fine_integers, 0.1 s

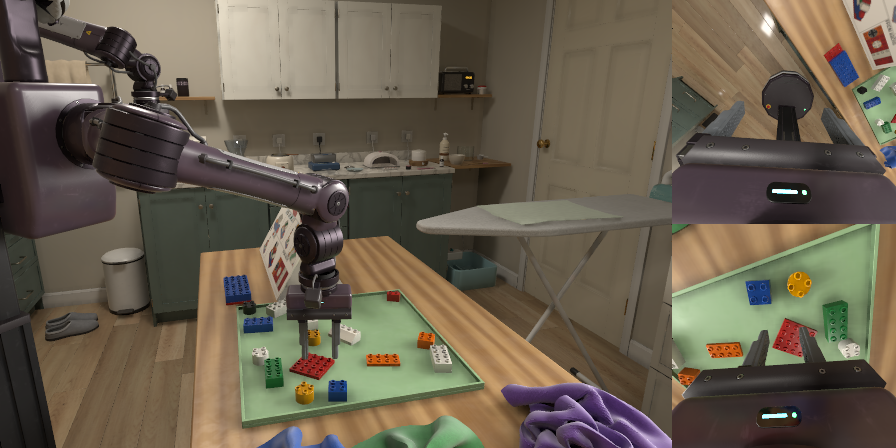R 174 -569 61, 0 1 -100, -51 86 0, 43. L 370 66 370, 0 0 -100, 0 -100 0, 110. Base. Camera -440 -956 497, 84 48 -27, 49 -87 -1
17446,-56906,6098,-8337,30231,99,4251,36956,6563,36994,-31399,0,24,11000,0,0,0

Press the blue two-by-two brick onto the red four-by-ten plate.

15267,-60793,5894,-8079,30321,-16,4251,36975,6550,36968,-31408,-1,13,11000,-6,-5,-3
